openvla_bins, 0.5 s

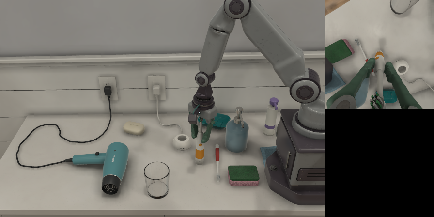R 126 91 1169, -1 85 52, -74 -36 57, 24. Camera 859, -4 -83 -56

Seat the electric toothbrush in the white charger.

109 86 139 127 117 121 32
